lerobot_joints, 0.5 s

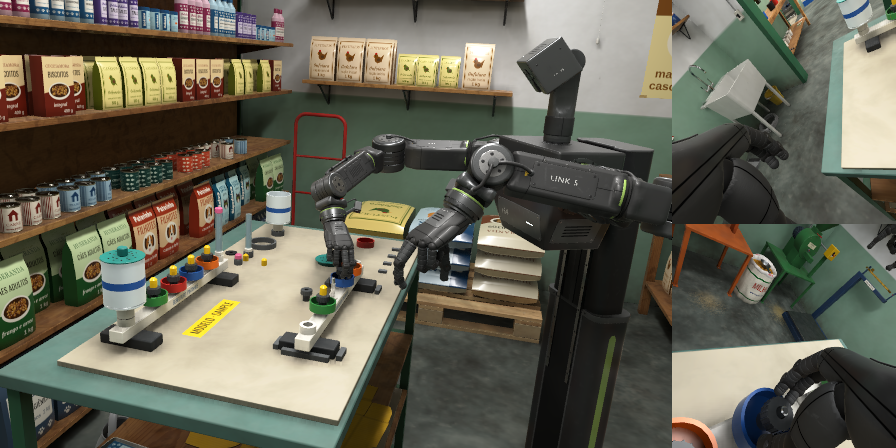R joints 89 30 -101 79 123 -56 -60, 542 -54 104, 0 -2 -100, -10 100 -2, 36, tips 12 15 105, 20 64 105, 5 63 106, -9 33 55, -18 33 50. L joints 126 77 -115 104 76 -68 41, 529 408 265, 0 0 -100, -98 -21 0, 69, tips 13 2 105, 20 -80 105, 5 -80 105, -8 -33 55, -18 -33 50. Torso joints 752. Base. Camera 874 1226 598, -23 -93 -28, -97 22 5
{"right_j1.pos": 89.1, "right_j2.pos": 30.1, "right_j3.pos": -101.5, "right_j4.pos": 78.5, "right_j5.pos": 123.1, "right_j6.pos": -56.3, "right_j7.pos": -59.8, "right_grip.pos": 44, "right_thumb_x.pos": 12.3, "right_thumb_y.pos": 15.0, "right_thumb_z.pos": 104.5, "right_index_x.pos": 19.8, "right_index_y.pos": 63.7, "right_index_z.pos": 105.2, "right_middle_x.pos": 4.9, "right_middle_y.pos": 62.9, "right_middle_z.pos": 105.7, "right_ring_x.pos": -8.5, "right_ring_y.pos": 33.4, "right_ring_z.pos": 55.3, "right_little_x.pos": -18.0, "right_little_y.pos": 32.6, "right_little_z.pos": 50.1, "left_j1.pos": 125.6, "left_j2.pos": 76.5, "left_j3.pos": -114.9, "left_j4.pos": 103.8, "left_j5.pos": 76.4, "left_j6.pos": -68.3, "left_j7.pos": 41.2, "left_grip.pos": 86, "left_thumb_x.pos": 13.1, "left_thumb_y.pos": 1.8, "left_thumb_z.pos": 104.5, "left_index_x.pos": 20.1, "left_index_y.pos": -80.1, "left_index_z.pos": 105.2, "left_middle_x.pos": 5.1, "left_middle_y.pos": -79.8, "left_middle_z.pos": 105.3, "left_ring_x.pos": -8.0, "left_ring_y.pos": -33.4, "left_ring_z.pos": 55.5, "left_little_x.pos": -17.7, "left_little_y.pos": -32.6, "left_little_z.pos": 49.9, "t1.pos": 752.2, "forward.pos": 0.0, "left.pos": 0.0, "turn_left.pos": 0.0}

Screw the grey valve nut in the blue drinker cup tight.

{"right_j1.pos": 88.1, "right_j2.pos": 19.6, "right_j3.pos": -101.4, "right_j4.pos": 60.1, "right_j5.pos": 132.6, "right_j6.pos": -79.0, "right_j7.pos": -94.3, "right_grip.pos": 44, "right_thumb_x.pos": 12.1, "right_thumb_y.pos": 14.6, "right_thumb_z.pos": 104.3, "right_index_x.pos": 19.8, "right_index_y.pos": 63.5, "right_index_z.pos": 105.2, "right_middle_x.pos": 4.9, "right_middle_y.pos": 62.8, "right_middle_z.pos": 105.7, "right_ring_x.pos": -8.5, "right_ring_y.pos": 33.4, "right_ring_z.pos": 55.3, "right_little_x.pos": -17.8, "right_little_y.pos": 32.7, "right_little_z.pos": 50.2, "left_j1.pos": 125.6, "left_j2.pos": 76.5, "left_j3.pos": -114.9, "left_j4.pos": 104.0, "left_j5.pos": 76.3, "left_j6.pos": -68.4, "left_j7.pos": 41.3, "left_grip.pos": 86, "left_thumb_x.pos": 13.1, "left_thumb_y.pos": 1.1, "left_thumb_z.pos": 104.5, "left_index_x.pos": 20.0, "left_index_y.pos": -79.6, "left_index_z.pos": 105.1, "left_middle_x.pos": 5.1, "left_middle_y.pos": -79.8, "left_middle_z.pos": 105.3, "left_ring_x.pos": -8.1, "left_ring_y.pos": -34.1, "left_ring_z.pos": 54.8, "left_little_x.pos": -17.5, "left_little_y.pos": -32.6, "left_little_z.pos": 50.0, "t1.pos": 752.7, "forward.pos": 0.1, "left.pos": -0.1, "turn_left.pos": 0.0}
